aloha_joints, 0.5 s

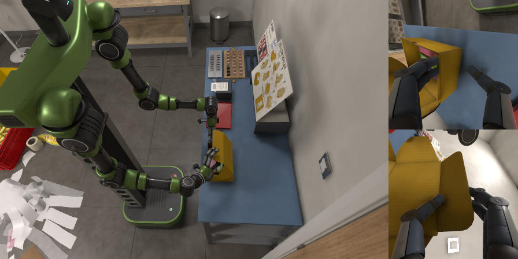R joints 2 -11 88 70 -44 -108, 517 -46 1026, 51 82 25, -44 0 90, 35, tips 0 -26 145, 12 28 147, -12 24 147. L joints 0 4 81 0 -85 -91, 483 132 867, 0 -65 -76, 1 76 -65, 53, tips 0 35 146, 12 -35 147, -12 -34 146. Torso joints 779. Base. Camera 525 -636 2155, -10 54 -83, 99 5 -9
[0.007, 0.074, 1.410, 0.007, -1.482, -1.588, 0.42, 0.000, 0.035, 0.146, 0.012, -0.035, 0.147, -0.012, -0.034, 0.146, 0.032, -0.190, 1.538, 1.230, -0.764, -1.888, 0.28, 0.000, -0.026, 0.145, 0.012, 0.028, 0.147, -0.012, 0.024, 0.147, 0.779, 0.000, 0.000, 0.000]

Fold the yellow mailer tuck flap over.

[0.003, 0.076, 1.402, -0.001, -1.479, -1.584, 0.30, 0.000, 0.036, 0.146, 0.012, -0.028, 0.147, -0.012, -0.029, 0.147, 0.031, -0.107, 1.210, 1.647, -0.708, -2.442, 0.16, 0.000, -0.025, 0.146, 0.012, 0.019, 0.145, -0.012, 0.025, 0.147, 0.779, 0.000, 0.000, 0.000]
